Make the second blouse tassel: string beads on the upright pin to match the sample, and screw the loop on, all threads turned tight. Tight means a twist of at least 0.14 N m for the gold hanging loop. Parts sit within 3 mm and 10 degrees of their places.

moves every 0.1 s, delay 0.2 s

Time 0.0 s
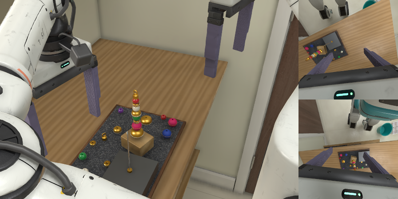C537 R538591409500600500439500420128e603537443 L456608371500600500439500420128e461551297

hold
B502500506
B506500520
B511500538
L498501499 B515501552
R498500499 B517501557
B516501554
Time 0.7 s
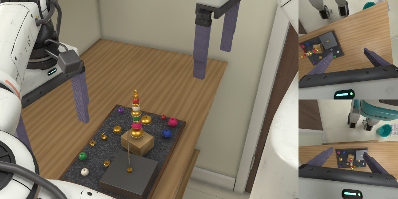C537 R528591408500600500446500416128e594537446 L450608363500600500446500416128e461551291

B513501544
B508500528
R501500501
R502500502 L502499502
R502500501
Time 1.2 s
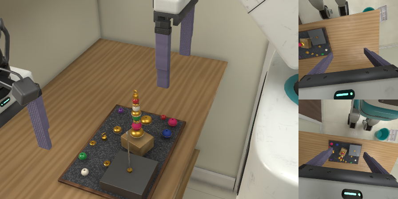C537 R509591402500600500461500408128e565537451 L439608345500600500461500408128e462551274

hold
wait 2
L500500500
hold
hold
R491507508500507500500
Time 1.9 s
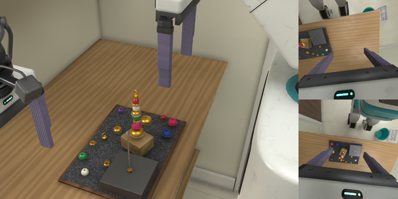C537 R510591402500600500460500408128e566537451 L440608346500600500460500408128e463551275

R481514517500514500500
R474518522500518500500
R471520525500520500500e490506501
R469522527500522500500e489505500
R468522528500523501500
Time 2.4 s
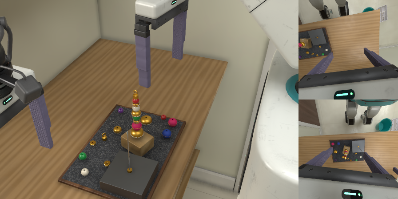C537 R501598410500600500441500419128e563539452 L440608346500600500460500408128e463551275

R468522527501522501500
R470521526501521501500
R476517521500517501500
R482512515500513501500
R489507509501508500500
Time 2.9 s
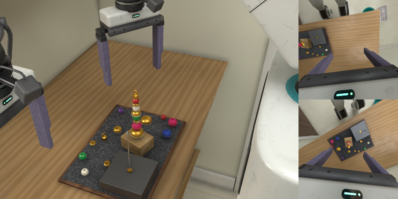C537 R484610425500600500413500450128e555544452 L440608346500600500460500408128e463551275

R494503504
R498501501500501501500
hold
hold
hold
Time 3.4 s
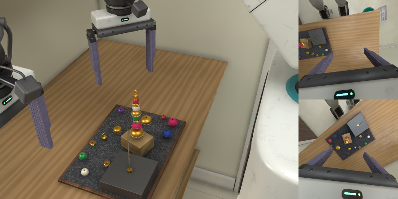C537 R480613428500600500408500460128e551546452 L440608346500600500460500408128e463551275

hold
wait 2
R503509504500509500460e503499501
R505518509500519500460e506501503
R507524512500526500460
R508528514500530500500
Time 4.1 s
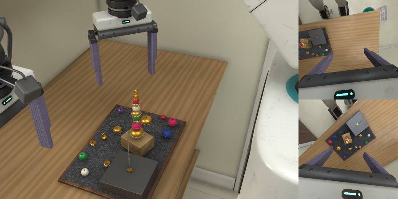C537 R481615429500600500405500469128e552545452 L440608346500600500460500408128e463551275

R509530515500531500460
R509531514500532500460e507515511
R508530514500533500464e507517511
R508530515500533500500e507522512
R509530515500532500500
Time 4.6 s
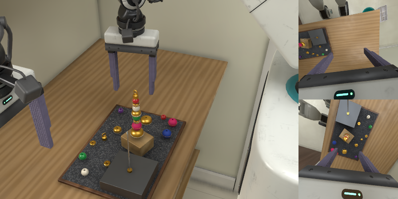C537 R486631437500600500404500527082e557551457 L440608346500600500460500408128e463551275

R509530515500532500500e508518509
R509530514500533500500e507519508
R508531514500532500500
R507530513501528500500
R506527511501524500500e506518506
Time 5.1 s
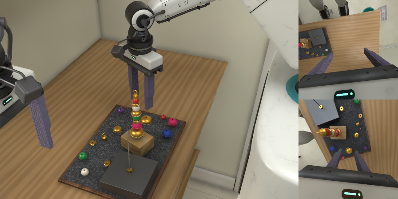C537 R490648445500600500438500579052e561562462 L440608346500600500460500408128e463551275

R504521507500517500500
R503516505500510500500
R501508502
R500503500
R500500500500500501500
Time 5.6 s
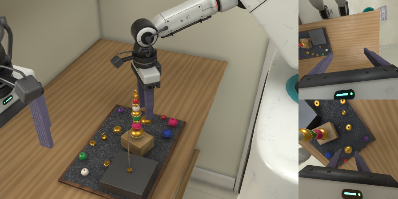C537 R493661450501600500468500595052e563569464 L440608346500600500460500408128e463551275

R500500500
R500500500500500500500
hold
R500501500
R500506500
R500511499
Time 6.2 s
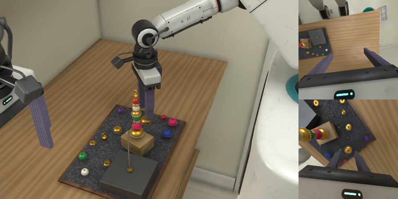C537 R493661450500600500468500595052e563569465 L440608346500600500460500408128e463551275

R500514499
R500515500
R500512500
R500508500500500500481
R500504500
